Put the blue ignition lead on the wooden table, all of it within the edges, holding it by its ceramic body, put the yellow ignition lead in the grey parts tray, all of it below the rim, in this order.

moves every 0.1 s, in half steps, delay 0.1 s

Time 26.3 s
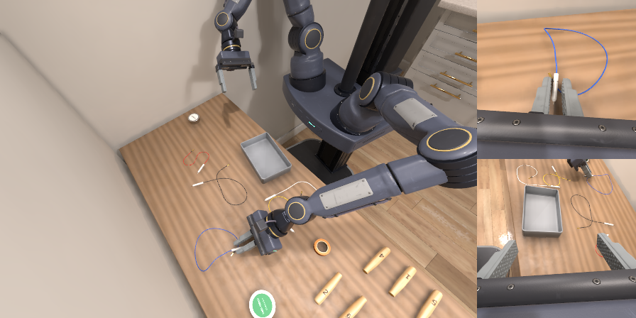C556 R489627405515560421413470461110e528544492 L482671282424560475468500595014e591591304

hold
L507474505
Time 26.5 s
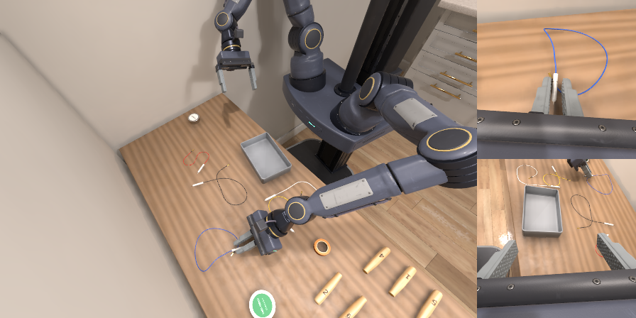C556 R489627405515560421413470461110e528544492 L482671282424560475468500595014e591591304

L517450506
L533428513499506499500
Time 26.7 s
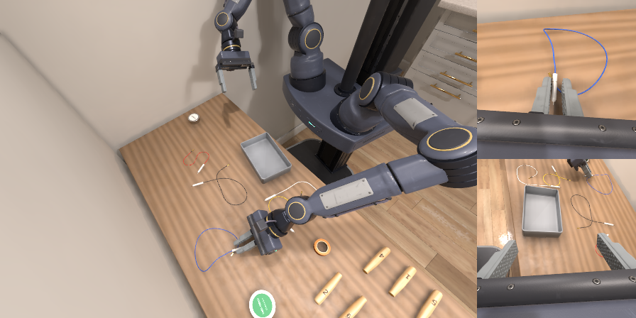C556 R489627405515560421413471461110e528544492 L482669282424560475468499595014e591589304

L553424519499512499505
L576440523499522499500
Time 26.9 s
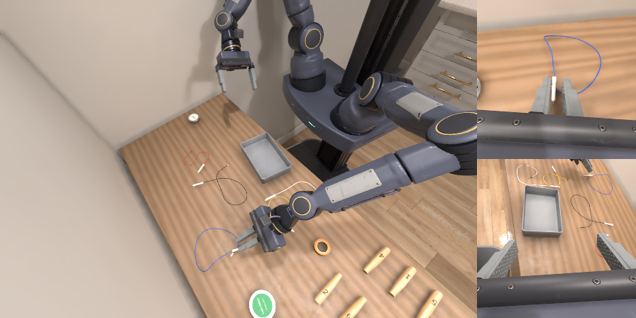C556 R489627405515560421413470461110e528544492 L485662283424560476469500595014e593581308

L595468526500530497510
L602488528502536496500
